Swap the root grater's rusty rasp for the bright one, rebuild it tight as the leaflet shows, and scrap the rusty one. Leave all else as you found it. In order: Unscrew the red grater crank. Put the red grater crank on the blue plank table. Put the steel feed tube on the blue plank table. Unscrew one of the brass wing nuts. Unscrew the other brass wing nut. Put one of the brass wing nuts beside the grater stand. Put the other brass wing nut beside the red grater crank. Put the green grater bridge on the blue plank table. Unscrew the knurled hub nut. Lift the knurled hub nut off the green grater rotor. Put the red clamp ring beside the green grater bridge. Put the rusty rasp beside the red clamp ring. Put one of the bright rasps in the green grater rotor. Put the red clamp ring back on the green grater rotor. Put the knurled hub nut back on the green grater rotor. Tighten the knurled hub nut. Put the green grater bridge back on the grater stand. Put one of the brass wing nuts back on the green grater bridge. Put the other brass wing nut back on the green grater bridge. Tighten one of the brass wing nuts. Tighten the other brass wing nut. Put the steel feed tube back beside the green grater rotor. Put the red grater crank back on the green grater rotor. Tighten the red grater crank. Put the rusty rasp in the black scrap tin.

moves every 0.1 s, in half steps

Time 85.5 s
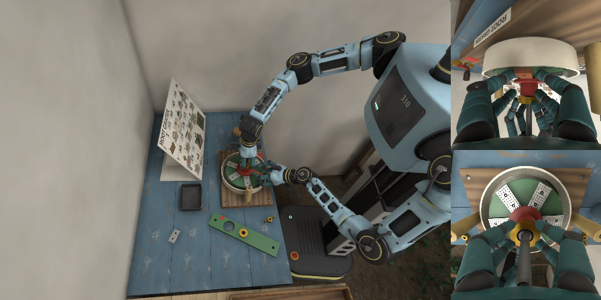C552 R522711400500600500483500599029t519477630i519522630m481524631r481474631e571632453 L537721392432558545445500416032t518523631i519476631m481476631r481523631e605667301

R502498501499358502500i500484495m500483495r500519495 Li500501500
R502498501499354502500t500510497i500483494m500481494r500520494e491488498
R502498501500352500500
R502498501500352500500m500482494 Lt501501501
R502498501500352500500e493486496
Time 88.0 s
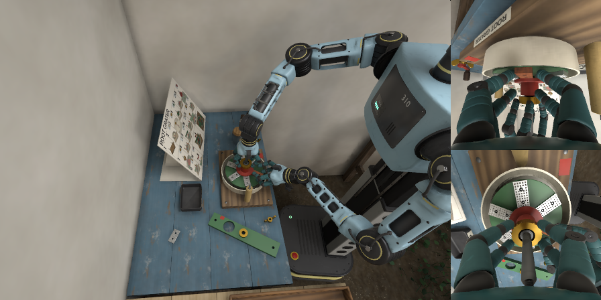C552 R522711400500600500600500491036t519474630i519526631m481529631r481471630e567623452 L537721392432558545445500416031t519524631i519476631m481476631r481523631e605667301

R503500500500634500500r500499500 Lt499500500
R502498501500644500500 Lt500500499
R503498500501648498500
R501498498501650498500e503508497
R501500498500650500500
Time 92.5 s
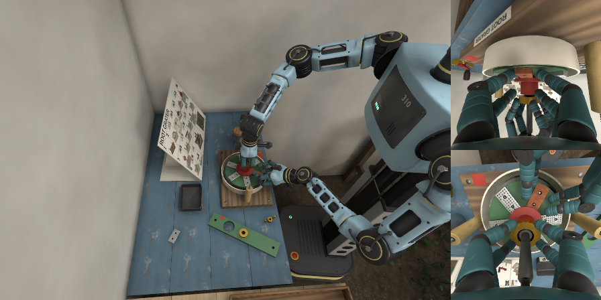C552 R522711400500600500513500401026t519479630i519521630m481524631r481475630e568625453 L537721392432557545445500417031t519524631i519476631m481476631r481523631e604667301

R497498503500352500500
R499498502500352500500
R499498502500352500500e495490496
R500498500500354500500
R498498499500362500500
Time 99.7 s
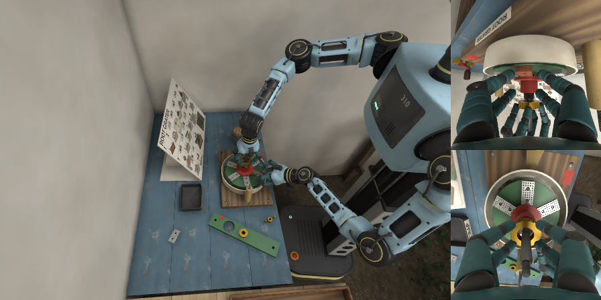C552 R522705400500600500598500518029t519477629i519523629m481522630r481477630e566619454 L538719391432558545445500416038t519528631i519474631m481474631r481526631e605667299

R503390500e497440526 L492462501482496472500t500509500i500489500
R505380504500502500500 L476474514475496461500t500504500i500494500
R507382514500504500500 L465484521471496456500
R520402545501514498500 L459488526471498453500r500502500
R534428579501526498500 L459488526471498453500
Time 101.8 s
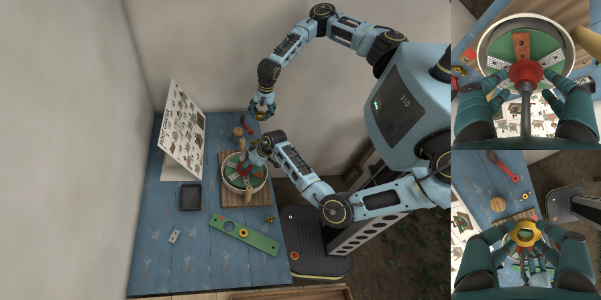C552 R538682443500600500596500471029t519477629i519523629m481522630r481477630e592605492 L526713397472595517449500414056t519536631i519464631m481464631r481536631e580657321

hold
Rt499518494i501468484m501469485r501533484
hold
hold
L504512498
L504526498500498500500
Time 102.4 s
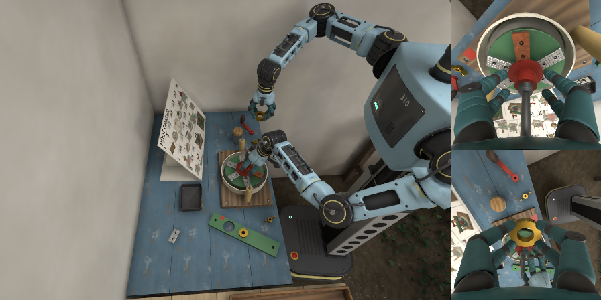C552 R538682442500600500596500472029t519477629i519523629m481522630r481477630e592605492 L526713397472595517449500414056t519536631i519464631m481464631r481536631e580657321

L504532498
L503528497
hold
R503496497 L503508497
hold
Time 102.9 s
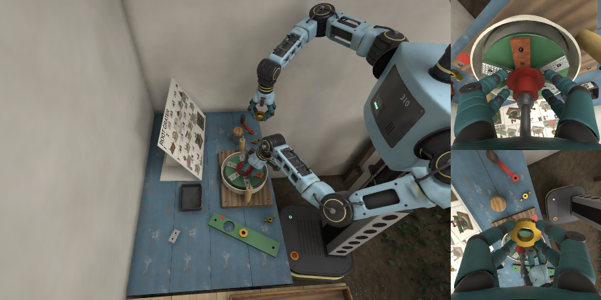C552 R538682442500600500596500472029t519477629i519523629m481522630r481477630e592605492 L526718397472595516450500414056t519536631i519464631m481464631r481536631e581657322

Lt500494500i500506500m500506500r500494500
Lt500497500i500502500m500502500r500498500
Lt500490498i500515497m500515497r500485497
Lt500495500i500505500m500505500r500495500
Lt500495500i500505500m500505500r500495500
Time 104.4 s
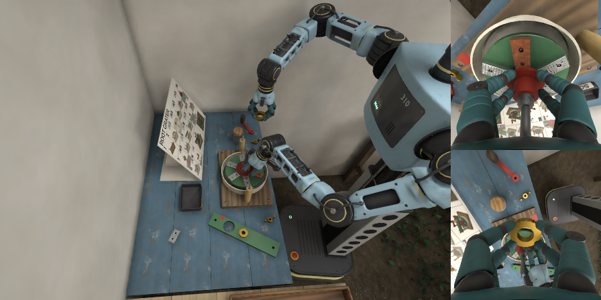C552 R538682442500600500596500472029t519477629i519523629m481522630r481477630e592605492 L526718397472595516450500414031t519524631i519476631m481472632r481528632e581657322

Lm500508499r500492499
L501494498r500491498
L501466498m500509498
L501434498r500490498
L503400497m500510498
L503380497m500511497r500489497
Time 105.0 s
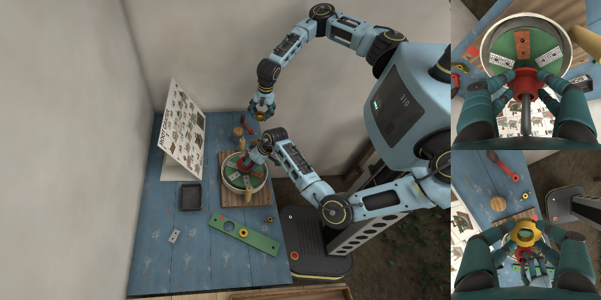C552 R538682442500600500596500472029t519477629i519523629m481522630r481477630e592605492 L526707397472595516450500414031t519524631i519476631m481473632r481527632e579656321

L501370498
L501368498m500512497r500488497
L498366496m500513497r500488497
L496368489r500487496
L491372470m500514496
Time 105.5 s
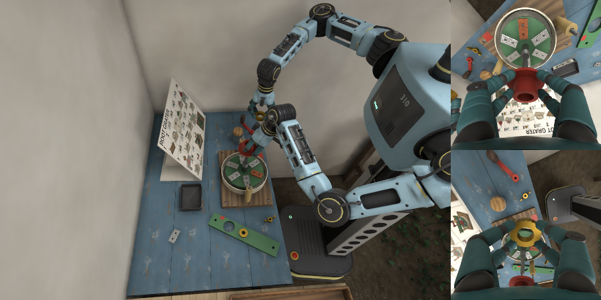C552 R538682442500600500596500472029t519477629i519523629m481522630r481477630e592605492 L526679396472594517450500414031t519524631i519476631m481473632r481527632e573651320

L482382444498496499500r500486496
L470408411500494500500m500515495
L458438383500492500500m500515496r500485496
L452466366500492500500m500516496
L449484357498492499500r500484496
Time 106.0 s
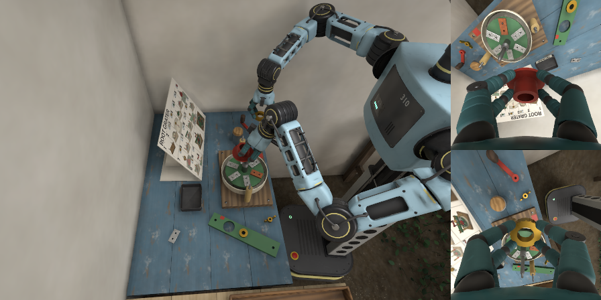C552 R538682442500600500596500472029t519477629i519523629m481522630r481477630e592605492 L518664375471595516453501412031t519524631i519476631m481473631r481527631e569646310

L448494355498492499500m500517495
L448498355500492500500r500483495
L448498355499492502500m500518495
L450498356499492502500r500482495e523486431
L450504356497492500500m500519495
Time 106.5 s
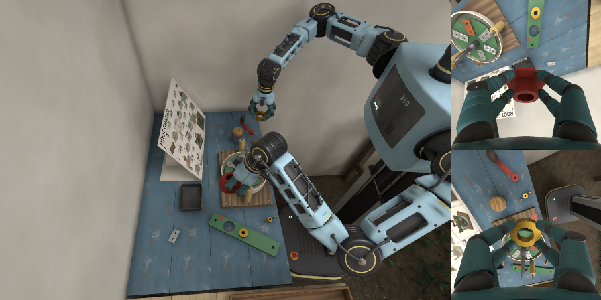C552 R538682442500600500596500472029t519477629i519523629m481522630r481477630e592605492 L506664344471595514458501409031t519524631i519476631m481473631r481527631e573644291

L452514363499492502500r500481494
L458540378499492502500m500520494
L466568400499492502500r500480494
L475594426m500521494
L485608449r500479494
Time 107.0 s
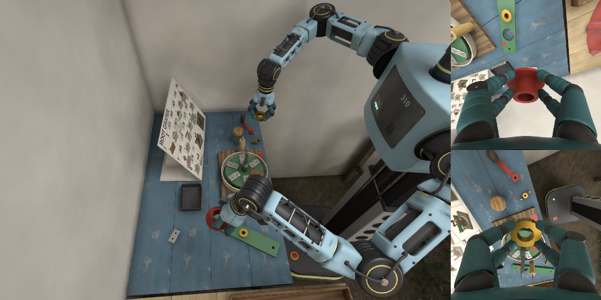C552 R538682442500600500596500472029t519477629i519523629m481522630r481477630e592605492 L497676321471595512463500407031t519524631i519476631m481473631r481527631e580643281

L493614468499498502500m500522494
L497616482m500522493r500478493
L502616491m500523493
L503614497r500477493
L504612501
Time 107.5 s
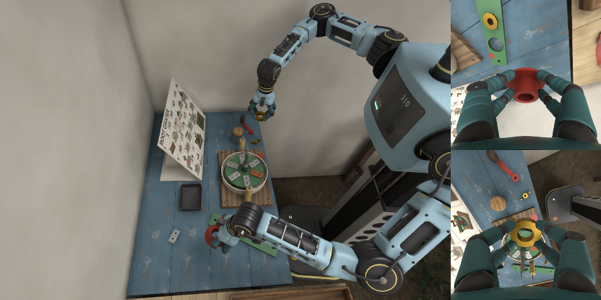C552 R538682442500600500596500472029t519477629i519523629m481522630r481477630e592605492 L496702317471595512463500407031t519524631i519476631m481473632r481527631e584648283

L505612504m500524492
L505612504r500476492
L505612504m500525492
L505610504r500475492
L505606504
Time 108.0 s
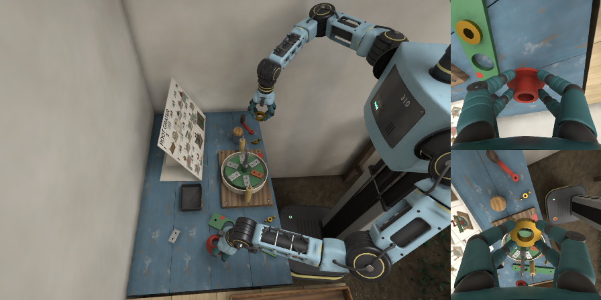C552 R538682442500600500596500472029t519477629i519523629m481522630r481477630e592605492 L496726317471595512463500407031t519524631i519476631m481474632r481527631e584653290

L506588502m500526491
L505566504t500507500i500493500m500520493r500481493
L505536504t500512500i500488500m500513495r500487495
L505516504m500512495r500489495
Lm500510495r500490496
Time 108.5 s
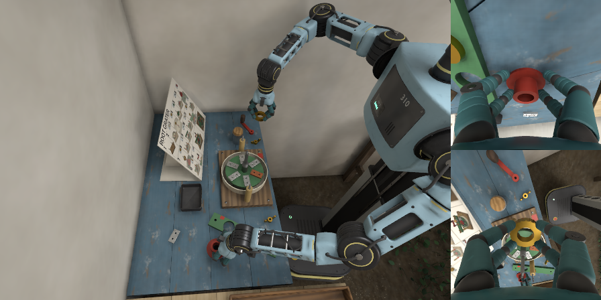C552 R538682442500600500596500472029t519477629i519523629m481522630r481477630e592605492 L496738317470595512463500407052t519535631i519466631m481473630r481527630e582654297

Lm500508496r500491497
Lm500507497r500493498
Lm500505499r500495499
Lm500504499r500496499
Lm500502500r500498499
Lm500501500r500499500
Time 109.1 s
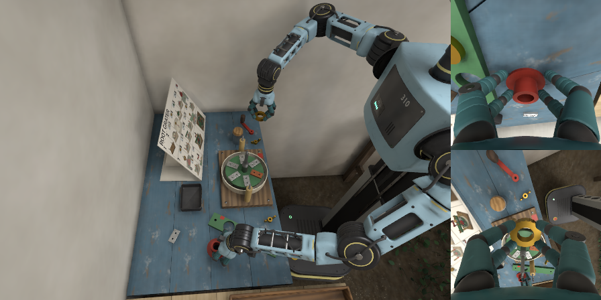C552 R538682442500600500596500472029t519477629i519523629m481522630r481477630e592605492 L496738318470595512463500407055t519536631i519465631m481472629r481528630e582654297

Lm500499501r500501501
Lm500498501r500502501
Lm500497501r500503501
Lm500495501r500505501
Lm500494500r500506500
Rt500517495i501468484m501469485r501533484 Lm500495500
Lr500503500
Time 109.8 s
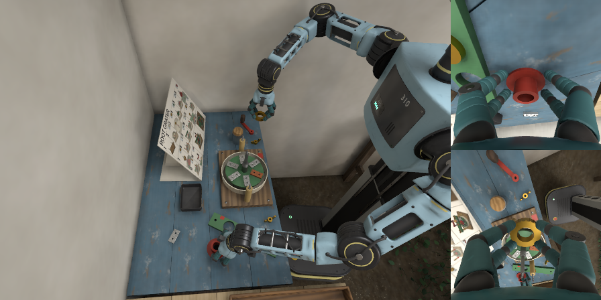C552 R538682442500600500596500472030t519477629i519522629m481522630r481477630e592605492 L496738318470595512463500407055t519536631i519465631m481465631r481535631e582654297

hold
hold
L503470500
L503440500
L503414500
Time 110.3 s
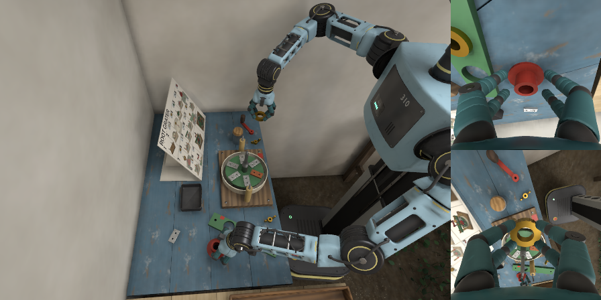C552 R538682442500600500596500472029t519477630i519522629m481522629r481477630e592605492 L496732318470595511463500407055t519536631i519464631m481464631r481536631e583654294

L503404503
L505398507501500498500
R503498500 L507396514
L514394524501500496500
L521396538499502494500t500494500i500506500m500506500r500494500
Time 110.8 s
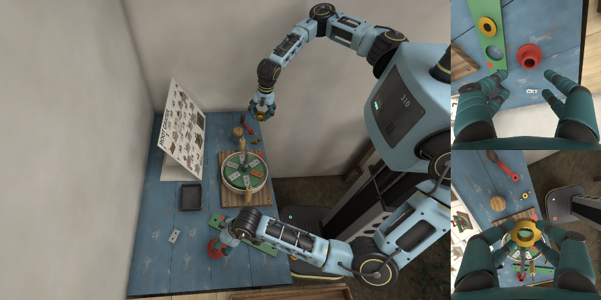C552 R538682442500600500596500472029t519477630i519522629m481522629r481477630e592605492 L498710321471595512464500407055t519535631i519465631m481464631r481536631e585651286

L533404561496502492500t500497500i500505500m500505500r500495500
L545420584496504489500t500486498i500521496m500522496r500478496
L556448608496504486500t500495500i500505500m500505500r500495500
L565472626495504483500t500496501i500503501m500503501r500497501e476518561
L569488634494506482500t500493499i500511498m500511498r500488497e478522575
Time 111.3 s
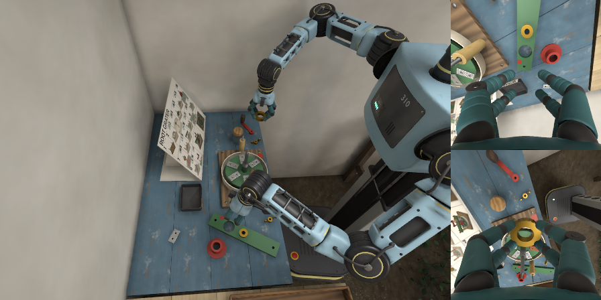C552 R538682442500600500596500472029t519477630i519522629m481522629r481477630e592605492 L509697341479597509461500408034t519526631i519476630m481476631r481525631e582651290

L571496638493506484500t500481494i500528489m500528489r500471488
L572498636493506484500t500501501i500497501m500498501r500503501
Ri501468484m501469485r501533484 L572498636494504485500m500488503
Ri501468484m501469485r501533484 L572498633494504485500i500483505r500517505
Ri501468484m501469485r501533484 L570502632494504485500
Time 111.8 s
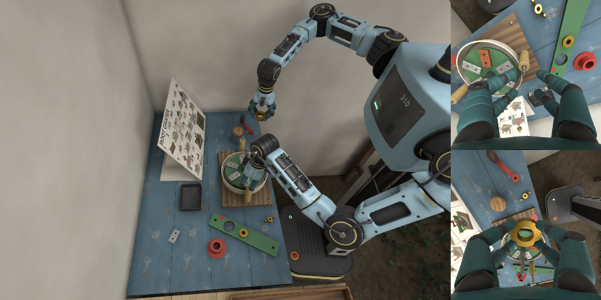C552 R538682442500600500596500472029t519477630i519522629m481522630r481477630e592605492 L524697371491599504458499409031t519524631i519477631m481477631r481523631e578655308

Ri501468484m501469485r501533484 L567514624494504485500t500501500
Ri501468483m501469485r501533484 L560532613494504485500
Ri501468483m501469485r501533484 L549558589496504489500
Ri501468484m501469485r501533484 L538576564498504493500
Rt499518494i501468484m501469485r501533484 L525588536
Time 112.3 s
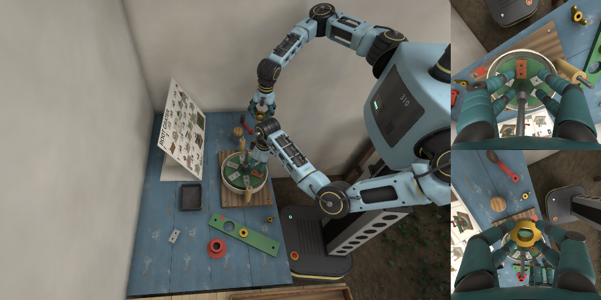C552 R538682443500600500596500472029t519477630i519522629m481522629r481476630e592605492 L535708392500600499455499411034t519525631i519475631m481475631r481525631e578654328

Ri501468484m501469485r501533484 L513584516501500498500
Ri501468484m501469485r501533484 L506558502
Ri501468484m501469485r501533484
Ri501468484m502469485r501533484
Ri501468484m502469485r502533484
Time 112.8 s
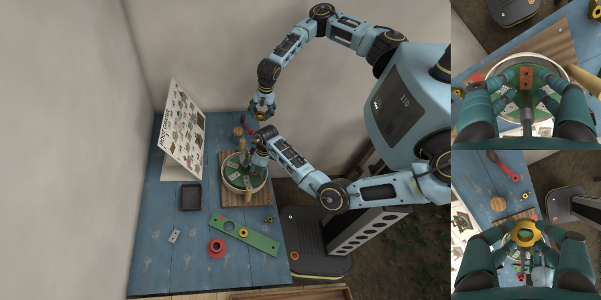C552 R538682442500600500596500472029t519477630i519522629m481522630r481476630e592605492 L536717393500600500456500410034t519525631i519475631m481475631r481525631e580655331

Ri501468484m502469485r502533484
Ri501468484m502469485r502533484
Ri502468484m502469485r502533484
Ri502468484m502469485r502533484 L501508498500502500500
Ri502468484m502469485r502533484 L501526498
Ri502468484m502469485r502533484 L501536498502502501500
Ri502468484m502469485r502533484 L501536498502502501500
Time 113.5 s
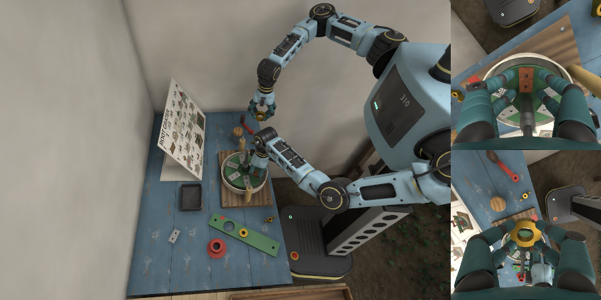C552 R538682442500600500596500472029t519477630i519522629m481522630r481476630e592605492 L536721393500600500455500411034t519525631i519475631m481475631r481525631e580655332

Ri502468484m502469485r502533484 L501526498
Ri502468484m502469485r502533484
Ri502468484m502469485r502533484 L503504497
Ri502468484m502469485r502533484
Ri502468484m502469485r502533484 Lt500495500i500510500m500510500r500490500
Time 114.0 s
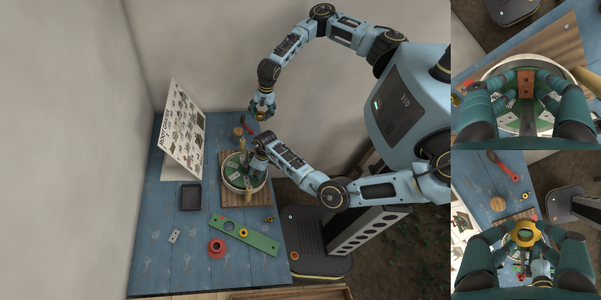C552 R538682442500600500596500472029t519477630i519522629m481522630r481476630e592605492 L536724393500600500454500411033t519525631i519475631m481475631r481524631e581656332

Ri502468484m502469485r502533484
Ri502468484m502469485r502533484 Lt500495500i500504500m500505500r500496500
Ri502468484m502469485r502533484 Lt500495500i500498500m500499500r500501500
Ri502468484m502469485r502533484 Lt500496499i500507498m500507498r500493498
Ri502468484m502469485r502533484 Lt500489495i500521492m500520492r500480492
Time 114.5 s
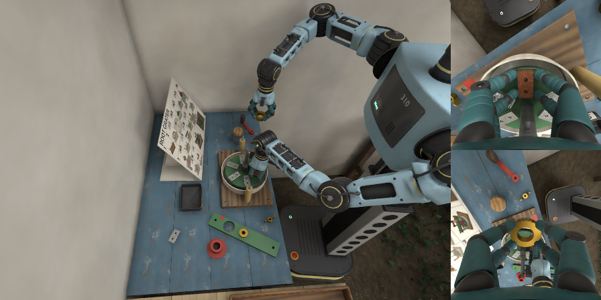C552 R538682442500600500596500472029t519477630i519522629m481522630r481476630e592605492 L536724393500600500454500411022t519519631i519480631m481481631r481519631e581656332

Ri502468484m502469485r502533484 Lt500482492i500532485m500531485r500470486
Ri502468484m502469485r502533484 Lt500480491i500533483m500532483r500468483
Ri502468484m502469485r502533484 Li500532483
Ri502468484m502469485r502533484
Ri502468484m502469485r502533484 Lt500481492
Ri502468484m502469485r502533484
Ri502468484m502469485r502533484
Ri502468484m502469485r502533484
Ri502468484m502469485r502533484 L501484498
Ri502468484m502469485r502533484 L501458498
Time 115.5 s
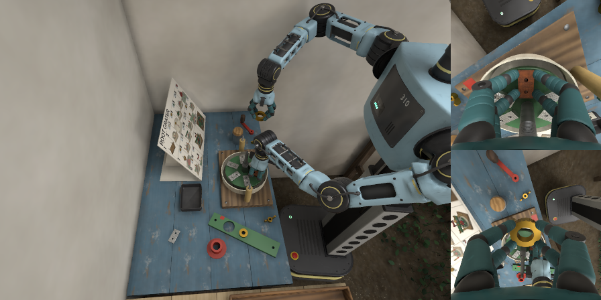C552 R538682442500600500596500472029t519477630i519522629m481522630r481476630e592605492 L536723393500600500454500411020t519518630i519482631m481482631r481518631e581656332

Ri502468484m502469485r502533484 L501428496
Ri502468484m502469485r502533484 L500410490500498500500
Ri502468484m502469485r502533484 L498402480500496500500
Ri502468484m502469485r502533484 L495398465498494499500
Ri502468484m502469485r502533484 L490406443498490499500
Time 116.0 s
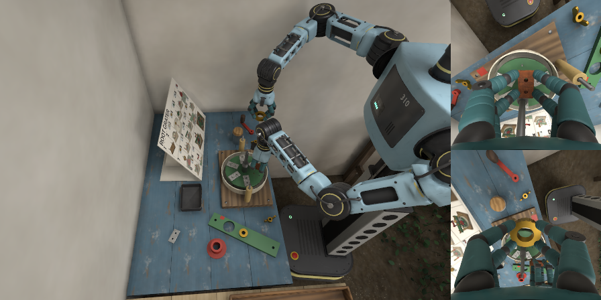C552 R538682442500600500596500472029t519477630i519522629m481522630r481476630e592605492 L535704390500600501456500410020t519518630i519482631m481482631r481518631e579655327

Ri502468484m502469485r502533484 L483418416498486499500
Ri502468484m502469485r502533484 L478442391498480499500
Ri502468484m502469485r502533484 L473466369500476500500
Ri502468484m502469485r502533484 L471486355498474499500
Ri502468484m502469485r502533484 L468494350498474499500
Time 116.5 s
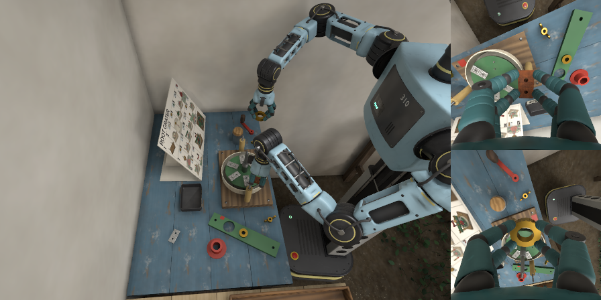C552 R538682442500600500596500472029t519477630i519522629m481522630r481476630e592605492 L529694365500600501471501404019t519518630i519482631m481482631r481518631e579656311

Ri502468484m502469486r502533484 L469498348498474499500
Ri502468484m502469486r502533484 L468498350498474499500
Ri502468484m502469485r502533484 L471500349498472499500
Ri502468484m502469485r502533484 L469500351500472500500
Ri502468484m502469485r502533484 L470508354499474502500e525488438
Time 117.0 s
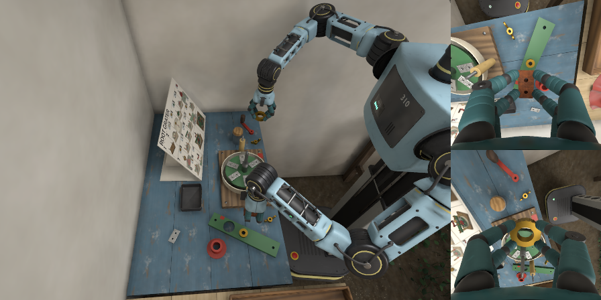C552 R538682442500600500596500472029t519477630i519522629m481522630r481476630e592605492 L522694333500600501491501400019t519518630i519482631m481482631r481518631e584654292

Ri502468484m502469485r502533484 L472522361499476502500
Ri502468484m502469485r502533484 L475546379497478500500
Ri502468484m502469485r502533484 L482572402497482500500
Ri502468484m502469485r502533484 L488592433497488500500
Ri502468484m502469485r502533484 L493604461499492502500
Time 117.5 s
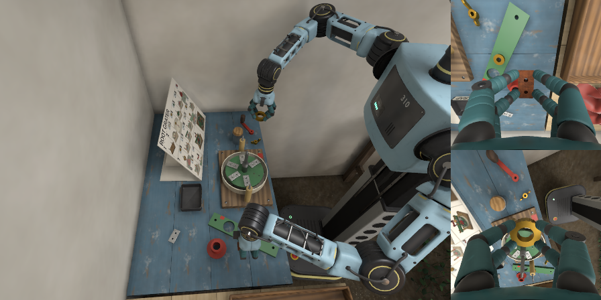C552 R538682442500600500596500472029t519477630i519522629m481522630r481476630e592605492 L516707311501600500505500400019t519518630i519482631m481482631r481518631e588653284

Ri502468484m502469485r502533484 L500610482
Ri502468484m502469485r502533484 L502612494
Ri502468484m502469485r502533484 L503612500
Ri502468484m502469485r502533484 L503610503
Ri502468484m502469485r502533484 L503598503
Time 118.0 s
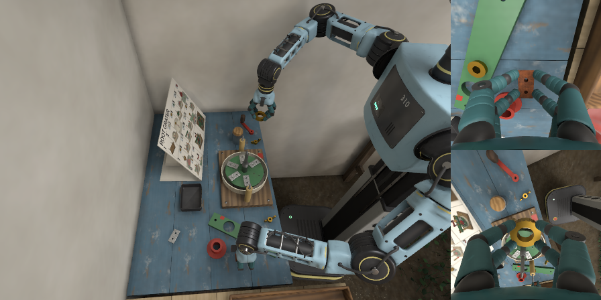C552 R538682442500600500596500472029t519477630i519522629m481522630r481476630e592605492 L516732309501600500506500400019t519518630i519482631m481482631r481518631e588656290

Ri502468484m502469485r502533484 L503578503
Ri502468484m502469485r502533484 L503552503t500490497i500517493m500517493r500483494
Ri502468484m502469485r502533484 Lt500499500i500499500m500499500r500499500
Ri502468484m502469485r502533484 L503508503t500502500i500498500m500498500r500502500
Ri502468484m502469485r502533484 Lt500504500i500496500m500496500r500504500
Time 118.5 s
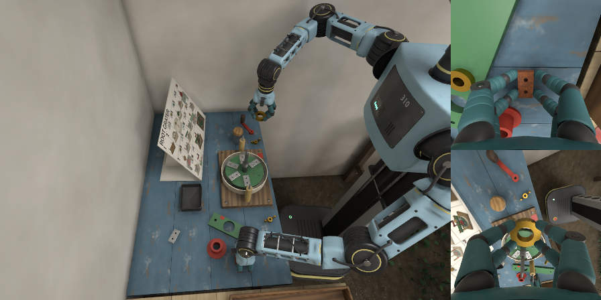C552 R538682442500600500596500472029t519477630i519522629m481522630r481476630e592605492 L516740309500600500506500400024t519520631i519480631m481480631r481520631e586657294

Ri502468484m502469485r502533484 Lt500504500i500497500m500497500r500504500
Ri502468484m502469485r502533484 Li500497500
Ri502468484m502469485r502533484 Lt500501500i500497500m500498500r500503500
Ri502468484m502469485r502533484 Li500497500m500498500
Ri502468484m502469485r502533484 Lm500498500
Ri502468484m502469485r502533484 Lm500498500r500502500
Ri502468484m502469485r502533484 Lm500498500
Ri502468484m502469485r502533484
Ri502468484m502469485r502533484
Ri502468484m502469485r502533484 Lt500500499
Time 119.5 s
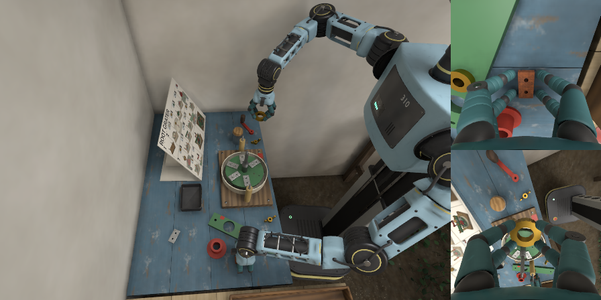C552 R538682442500600500596500472029t519477630i519522629m481522630r481476630e592605492 L516740309500600500506500400031t519523631i519476631m481476631r481525631e586657294

Ri502468484m502469485r502533484 L502488501m500501500
Ri502468484m502469485r502533484 L503464500
Ri502468484m502469485r502533484 L501440496500488500500t500501500i500499500m500499500
Ri502468484m502469485r502533484 L503430487500468500500t500501501
Ri502468484m502469485r502533484 L503438477501442498500t500502501
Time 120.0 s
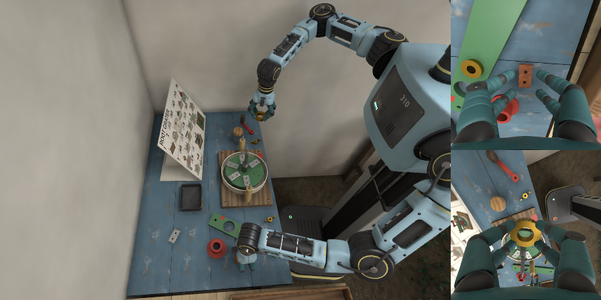C552 R538682442500600500596500472029t519477630i519522629m481522630r481476630e592605492 L516731308500600500516500401032t519524630i519475631m481475631r481525631e588657291

Ri502468484m502469485r502533484 L504454467501418498500
Ri502468484m502469485r502533484 L503470461501398498500
Ri502468484m502469485r502533484 L503482458500388500500
Ri502468484m502469485r502533484 L503486456500382500500
Ri502468484m502469485r502533484 L505488455500380500500
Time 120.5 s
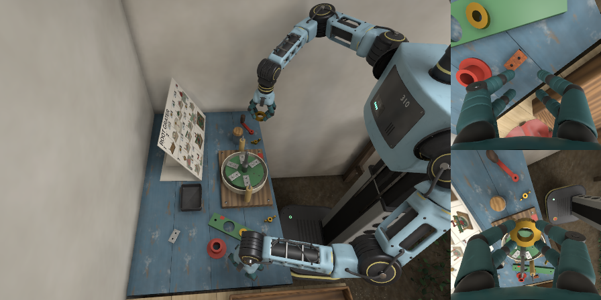C552 R538682442500600500596500472029t519477630i519522629m481522630r481476630e592605492 L516725300500600501581500441033t519525631i519475631m481475631r481525631e592658289

Ri502468484m502469485r502533484 L504488457500388500500
Ri502468484m502469485r502533484 L505490463498402499500
Ri502468484m502469485r502533484 L503494474498428499500
Ri502468484m502469485r502533484 L501496486498458499500
Ri502468484m502469485r502533484
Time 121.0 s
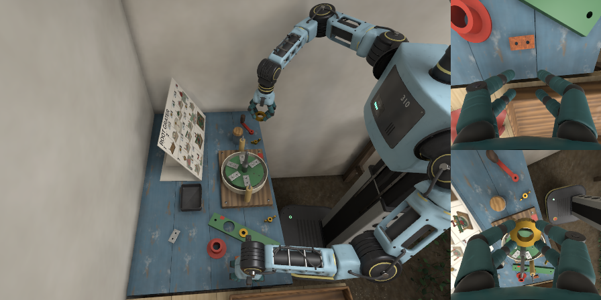C552 R538682442500600500596500472029t519477630i519522629m481522630r481476630e592605492 L517724294501600501600499496033t519525631i519475631m481475631r481525631e593659290

Ri502468484m502469485r502533484
Ri502468484m502469485r502533484
Ri502468484m502469485r502533484
Ri502468484m502469485r502533484 B503501496
Ri502468484m502469485r502533484 B511504486
Ri502468484m502469485r502533484 B522509471
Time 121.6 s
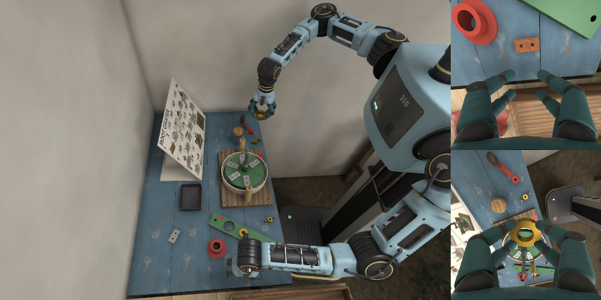C552 R538682444500600500595500469029t519477630i519522629m481522630r481476630e592605492 L513723296500600500600500494033t519525631i519475631m481475631r481525631e590659291

Ri502468484m502469485r502533484 B533514457
Ri502468484m502469485r502533484 L494504498500500500500 B543517445
Ri502468484m502469485r502533484 B549518438
Ri502468484m502469485r502533484 B551519434
Ri502468484m503469485r502533484 B550518435
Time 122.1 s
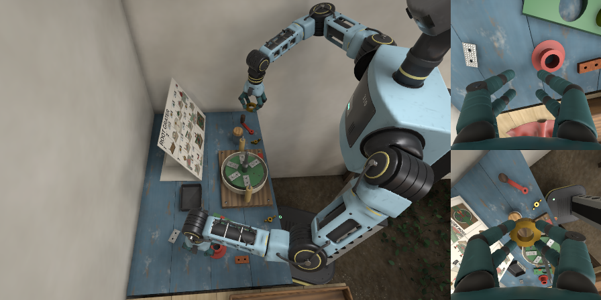C552 R529682458500600500587500450029t519477630i519522629m481522630r481476630e593606494 L473724319500600500596500473033t519525631i519475631m481475631r481525631e552659297

Ri502468484m503469485r502533484 B546517440
Ri502468484m503469485r502533484 B539515450
Ri502468484m503469485r503533484 B529512463
Ri502468484m503469485r503533484 B518507477
Ri502468484m503469485r503533484
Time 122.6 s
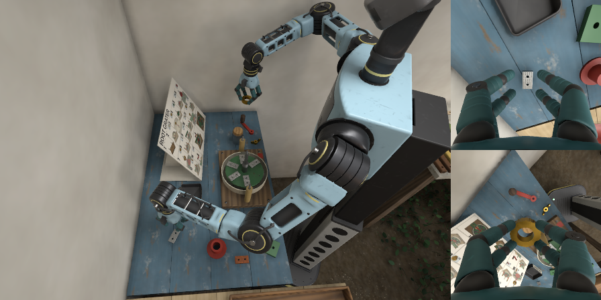C552 R525682469500600500579500438029t519477630i519522629m481522630r481476630e595605496 L451724339500600500592500460033t519525631i519475631m481475631r481525631e522659308

Ri502468484m503469485r503533484
Ri503468484m503469485r503533484
Ri503468484m503469485r503533484
Ri503468484m503469485r503533484
Ri503468484m503469485r503533484
